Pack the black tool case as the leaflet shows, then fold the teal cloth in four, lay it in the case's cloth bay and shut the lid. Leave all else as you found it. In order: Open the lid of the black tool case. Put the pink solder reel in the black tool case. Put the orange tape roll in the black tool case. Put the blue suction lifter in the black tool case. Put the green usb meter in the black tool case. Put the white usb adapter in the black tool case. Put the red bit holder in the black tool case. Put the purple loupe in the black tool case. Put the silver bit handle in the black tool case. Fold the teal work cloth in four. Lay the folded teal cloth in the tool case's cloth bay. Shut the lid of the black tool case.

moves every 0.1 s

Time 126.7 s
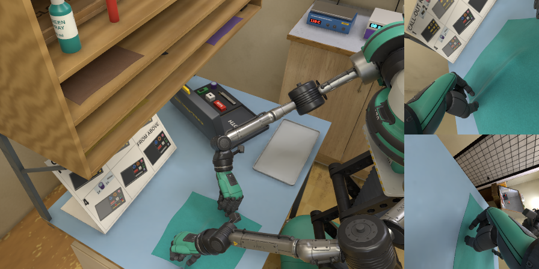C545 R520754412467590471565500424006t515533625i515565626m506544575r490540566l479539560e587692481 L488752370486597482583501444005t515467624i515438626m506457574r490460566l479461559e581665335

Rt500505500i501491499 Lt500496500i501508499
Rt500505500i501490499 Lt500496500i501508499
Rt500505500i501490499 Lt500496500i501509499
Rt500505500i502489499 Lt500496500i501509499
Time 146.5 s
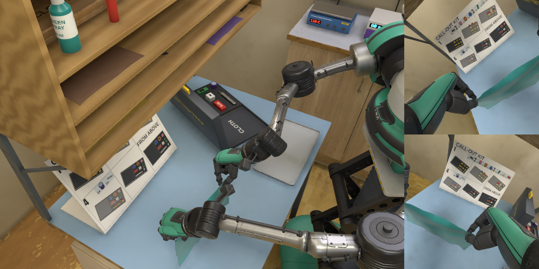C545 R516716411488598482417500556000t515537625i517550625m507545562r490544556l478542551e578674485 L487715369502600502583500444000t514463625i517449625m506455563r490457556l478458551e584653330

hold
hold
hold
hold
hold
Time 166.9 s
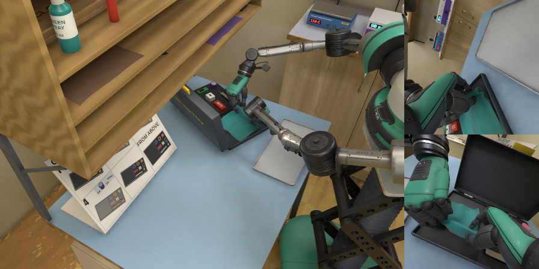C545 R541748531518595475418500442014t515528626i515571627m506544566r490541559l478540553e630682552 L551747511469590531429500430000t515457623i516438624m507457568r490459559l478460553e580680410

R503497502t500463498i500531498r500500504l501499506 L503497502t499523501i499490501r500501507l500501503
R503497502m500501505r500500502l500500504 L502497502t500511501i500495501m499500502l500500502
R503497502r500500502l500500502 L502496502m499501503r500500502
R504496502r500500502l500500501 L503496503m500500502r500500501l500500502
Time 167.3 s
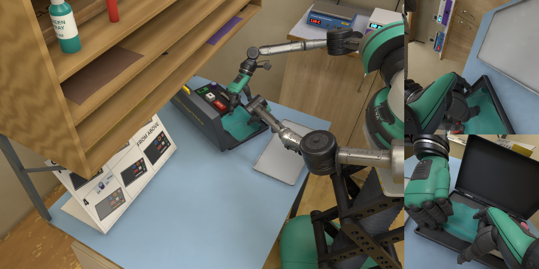C545 R542747532518595475418500442066t515492624i515602625m507543574r490541564l478539559e632681553 L552746512469590531429500430020t515478625i515428626m506457572r490460565l478461557e580679410

R505493503r500500502 L504494503m500499502l500500502
R505491503r500500502 L506492504
R506488503 L506488504
R506484504 L506485502501499500500m500500501
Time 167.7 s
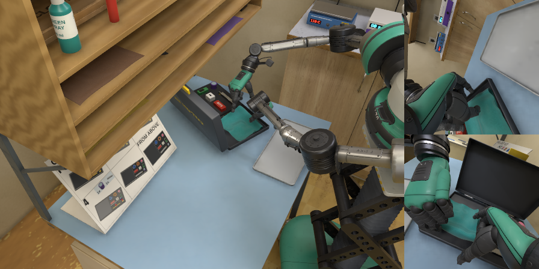C545 R544743533518595475418500442066t515492624i515602625m507543574r490540566l478539559e634678555 L554742514469590531429500430020t515478625i515428626m506456574r490460566l478461559e579678410

R500477503498505499500 L503483491503494501500e487497475
R493472502496511498500 L500484476505488501500e481499455
R486473501493519497500 L499490462507482502500e483503440
R481475501490525496500 L499498453508478502500e489507435
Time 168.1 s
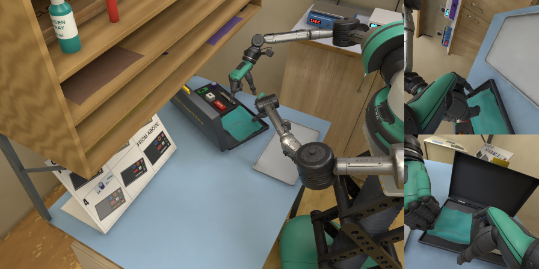C545 R541732534516593467410499456066t515491624i515602625m507543574r490540566l478539559e636673557 L554736505461587530442502419020t515478625i515428626m506457574r490460566l478461559e572677392

R476475501488529497500 L499500450507476501500e499513438
R472475499487531499500 L498498450505474500500
R477473493489531502500 L492491452500473495500
R486471486491531505500 L485485453496473490500
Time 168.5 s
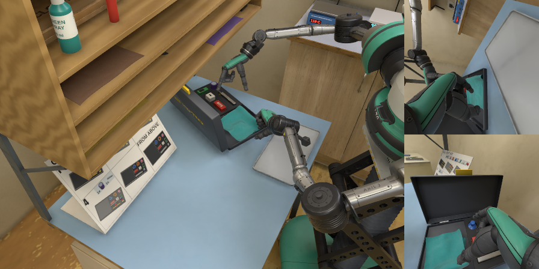C545 R530721533498585448400497501066t515491624i515602625m507543574r490540566l478539559e638669558 L552734483452586519477509403020t515478625i515428626m506457574r490460566l478461559e575684368

R486474482489528508500 L484485454496474489500
R480480482485524511500 L486489454497474492500
R477485485485521510500 L488491458498477493500e507499474
R478488488487519507500 L489492464499480494500e506497478
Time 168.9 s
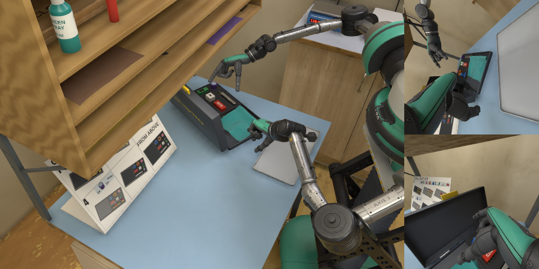C545 R520711525465572440409488539066t515491624i515602625m507543574r490540566l478539559e641664560 L546729462461592501514507401020t515478625i515428626m506457574r490460566l478461559e578684355

R479489490489517506500e494527493 L490492468499482494500e506497481
R477488490490517509500e496551484 L489492465500481493500e507496480
R476488489488519515500e497574469 L487489457501477491500
R473485489485520517500e492579455 L485487451502474490500
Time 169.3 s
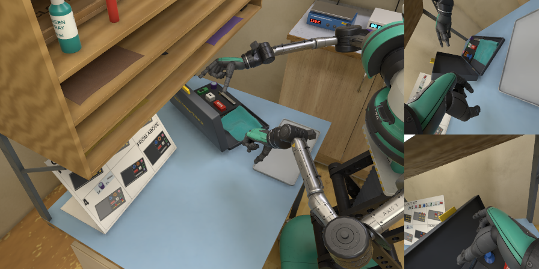C545 R509705520441555441424485563066t515491624i515602625m507543574r490540566l478539559e639684553 L542725446472596492544505410020t515478625i515428626m506457574r490460566l478461559e582683345

R468480488482519512500e477565450 L485487448503473491500
R465479488483515504500 L485488448504472491500
R469486489486510499500 L484488448505472492500
R478492492491505497500 L484487448505473493500
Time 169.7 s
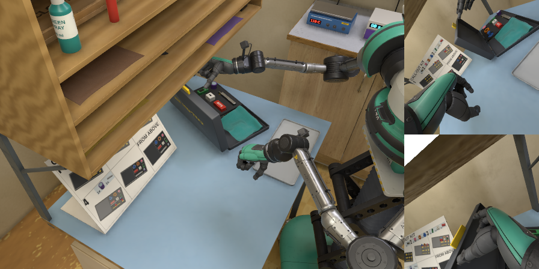C545 R495697515424535445440496580066t515491624i515602625m507543574r490540566l478539559e628703536 L536719423488599491577503436020t515478625i515428626m506457574r490460566l478461559e589679332

R490497496496502498500 L486487448506473493500
L487488451506475494500
L489490459505479496500
R500500500 L493493472504485497500e510489488
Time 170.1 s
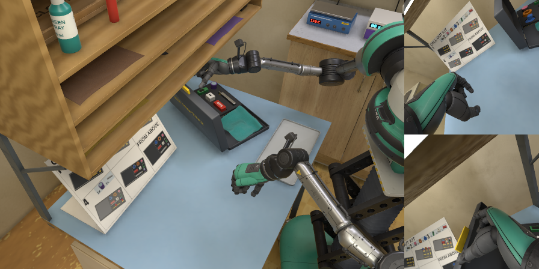C545 R493696514424535445442500581066t515491624i515602625m507543574r490540566l478539559e624703534 L531714402498600498595501469020t515478625i515428626m506457574r490460566l478461559e598674322

L496497487502493498500
L498499497
hold
hold
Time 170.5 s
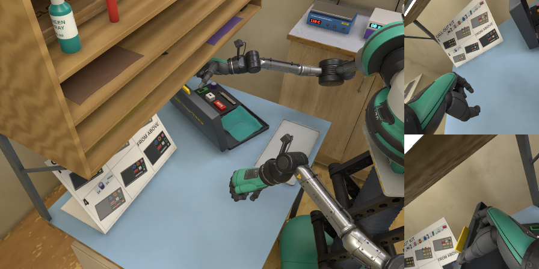C545 R492697514424535445442500581066t515491624i515602625m507543574r490540566l478539559e624703534 L530713399500600500597500475020t515478625i515428626m506457574r490460566l478461559e599672320

hold
hold
R495503495
R489506491
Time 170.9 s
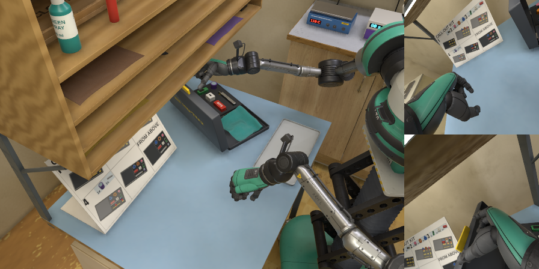C545 R491698512424535445442500581066t515491624i515602625m507543574r490540566l478539559e623704533 L531713399500600500597500475020t515478625i515428626m506457574r490460566l478461559e599672320

R487507490 L500500499500499500500
R488506490
R489505492 L500499500
R491504494
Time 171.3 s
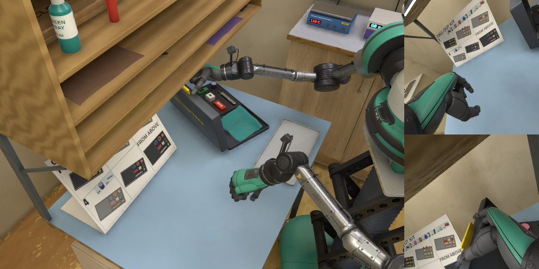C545 R486700508424535445442500581066t515491624i515602625m507543574r490540566l478539559e618705528 L531713399500600500597500475020t515478625i515428626m506457574r490460566l478461559e599672320

R495503496
hold
hold
R500499500
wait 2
Rt500503500i500496500
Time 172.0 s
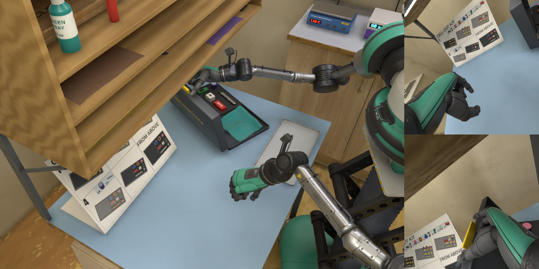C545 R485701507424535445442500581066t515491624i515602625m507543574r490540566l478539559e617705527 L531713399500600500597500475020t515478625i515428626m506457574r490460566l478461559e599672320

Rt500509500i500490500
Rt500512500i500487500
Rt500511500i500487500
Rt500512500i500494500
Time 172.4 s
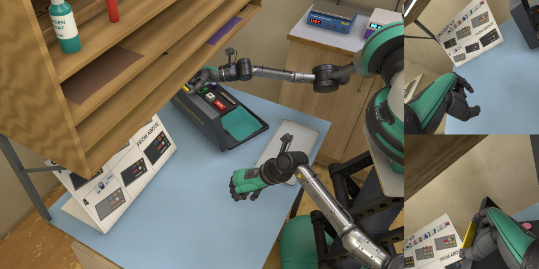C545 R485701507424535445442500581047t515503624i515587625m507543574r490540566l478539559e617705527 L531713399500600500597500475020t515478625i515428626m506457574r490460566l478461559e599672320

Rt500501500i500494500
Rt500511500i500488500m500500499r500500499
Rt501524499i502476498m500500497r500500497l501500498
Rt502535495i503468494
Rm500500497r500500497l501501497
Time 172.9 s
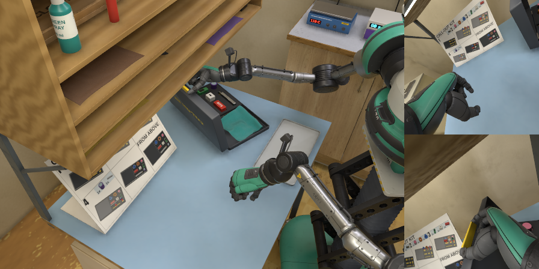C545 R485701507424535445442500581043t515506624i515584625m507544572r490540563l479539557e617705526 L531713399500600500597500475020t515478625i515428626m506457574r490460566l478461559e599672320

Rt502535495i503468494m500500497r500500497
Rm500500497l500500498
Rt502534495m500500497r500500497l500500498
hold
Rm500500497r500500497l500501498
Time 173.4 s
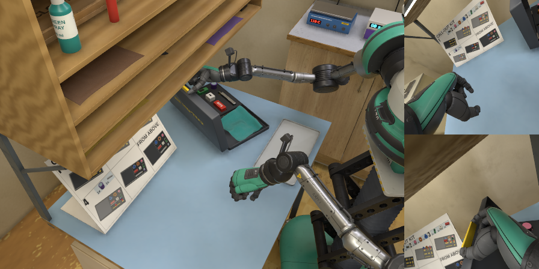C545 R485701507424535445442500581043t515506625i515584625m507544567r491540560l479540554e617705527 L531713399500600500597500475020t515478625i515428626m506457574r490460566l478461559e599672320

hold
R503498502m500500497r499501498l500501498
R508497505
R513495508501500499500
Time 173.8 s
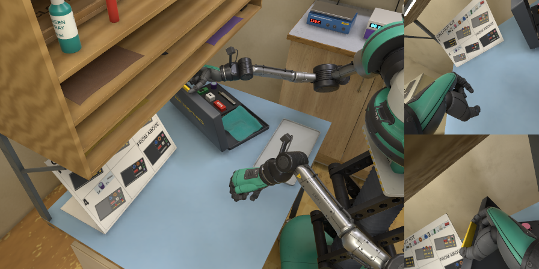C545 R486700508424535445442500581043t515506625i515584625m507544564r490541557l478541552e618705528 L530713399500600500597500475020t515478625i515428626m506457574r490460566l478461559e599672320

R519494512m500501499r500501499l500501499
R526494518e525493522
R533495522
R537499525
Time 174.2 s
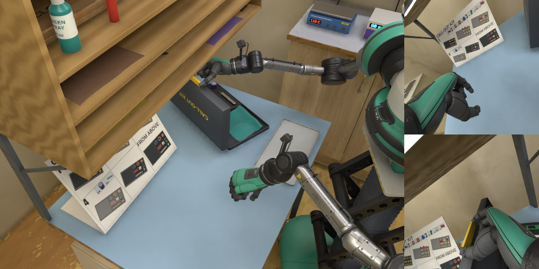C545 R497697516424536446442500582043t516506625i516585625m507545563r490542556l478542551e629703536 L530713399500600500597500475020t515478625i515428626m506457574r490460566l478461559e599672320

R538503525
R538507525
R537512524499499501500
R536517523
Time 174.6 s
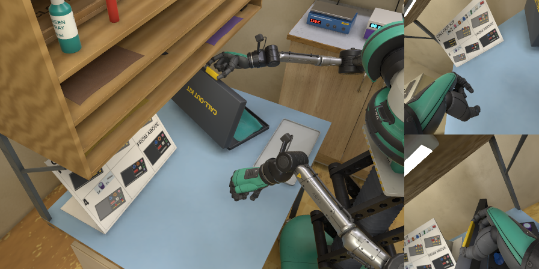C545 R513699528423535446442499581043t517507625i516585625m507545563r490542556l478542551e647698544 L531713399500600500597500475020t515478625i515428626m506457574r490460566l478461559e599672320

R535521523498499501500
R533526522
R531529520499500501500
R528533519500500500500
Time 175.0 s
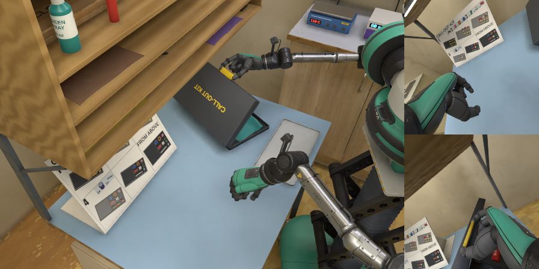C545 R528709539423532445442499581043t517507625i516586625m507545563r490542556l478542551e664693545 L531713399500600500597500475020t515478625i515428626m506457574r490460566l478461559e599672320

R526536518
R523539516501500497500
R520541514501500496500
R515539512502500496500
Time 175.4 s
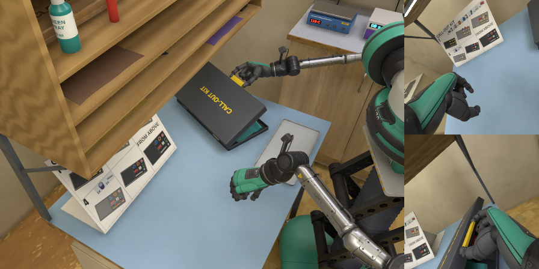C545 R540724546424535445442500581043t516507625i516585625m507545563r490542556l478542551e672690545 L531713399500600500597500475020t515478625i515428626m506457574r490460566l478461559e599672320

R512536510503500496500
R508531508503500495500
R506527506503500495500
R504522505503500496500
